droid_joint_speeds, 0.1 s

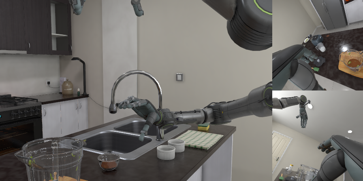R joints -4 71 113 17 22 69, 574 -415 249, 64 69 -34, 39 9 92, 114, tips 18 -13 147, 25 124 148, 5 125 149, -15 125 145, -33 123 122. L joints 117 1 41 11 -116 31, 704 -93 584, 0 0 -100, -100 0 0, 114, tips 18 13 147, 25 -124 148, 5 -124 149, -15 -125 145, -33 -123 122. Torso joints 732. Camera 775 503 466, -22 -97 -11, -98 22 0

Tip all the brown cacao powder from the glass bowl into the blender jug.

[-0.08, 0.06, 0.12, 0.36, -0.68, 0.01, 0.00, 0.000, 0.000, 0.000, 0.000, 0.000, 0.000, 0.000, 0.000, 0.000, 0.000, 0.000, 0.000, 0.000, 0.000, 0.000, 0.00, 0.00, 0.00, 0.00, 0.00, 0.00, 0.00, 0.000, 0.000, 0.000, 0.000, 0.000, 0.000, 0.000, 0.000, 0.000, 0.000, 0.000, 0.000, 0.000, 0.000, 0.000, 0.000]
